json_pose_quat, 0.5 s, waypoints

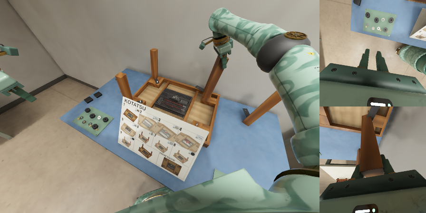R 604 -502 340, -14 -42 -90, 95 -30 -1, 44. L 556 382 358, 21 5 -98, -67 -72 -18, 21. Base. Head -15 50. Camera 153 -20 640, 62 -17 -77, -26 -97 0
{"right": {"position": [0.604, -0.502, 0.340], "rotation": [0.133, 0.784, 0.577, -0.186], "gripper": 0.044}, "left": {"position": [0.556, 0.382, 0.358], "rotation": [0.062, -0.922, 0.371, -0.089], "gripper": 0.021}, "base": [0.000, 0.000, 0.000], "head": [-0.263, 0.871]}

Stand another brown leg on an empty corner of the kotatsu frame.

{"right": {"position": [0.615, -0.551, 0.342], "rotation": [0.178, 0.608, 0.760, -0.142], "gripper": 0.033}, "left": {"position": [0.555, 0.382, 0.358]}}
